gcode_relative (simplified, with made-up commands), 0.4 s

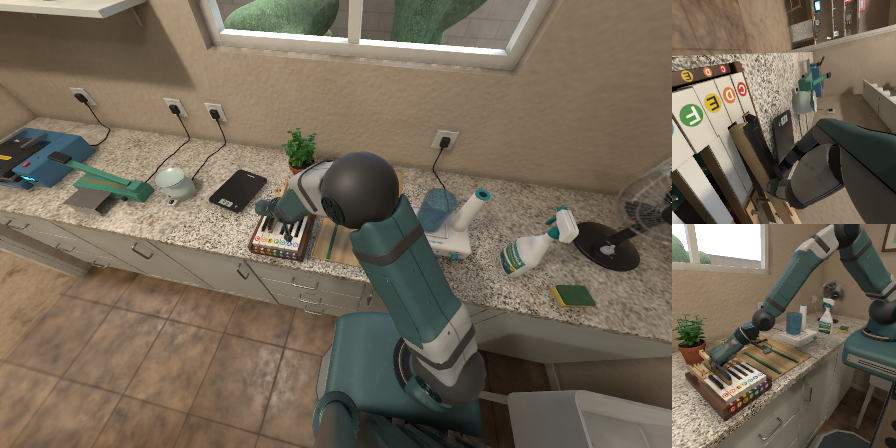R 466 494 104, 60 3 -80, 1 100 4, 0, tips 16 35 124, 16 56 125, 7 45 63. Base. Head 10 56. Camera 10 186 757, 55 10 -83, 17 -98 0

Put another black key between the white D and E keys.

G91 G1 X0.0 Y1.5 Z-1.2 A0.0 B0.0 C0.0 S0.0
